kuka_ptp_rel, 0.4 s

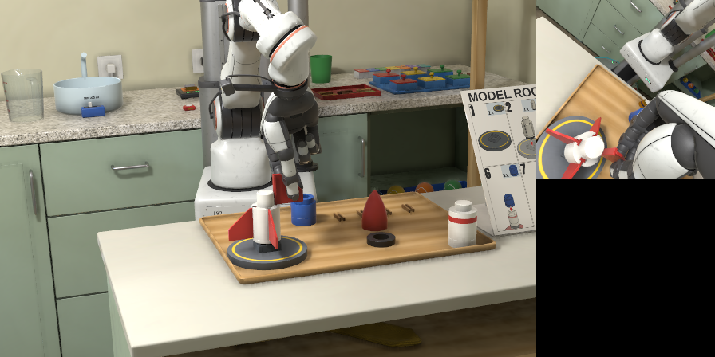R joints -10 37 59 -47 139 125, 631 120 129, 19 17 -97, -96 -16 -22, 0, tips 22 46 178, 29 66 171, 7 68 170, -14 57 94, -30 55 84. Torso joints 368. Base. Camera 2207 110 602, -96 -2 -28, -1 100 -3

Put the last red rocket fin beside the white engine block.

PTP_REL {A1 0.04, A2 0.16, A3 0.32, A4 0.62, A5 -0.90, A6 0.55}
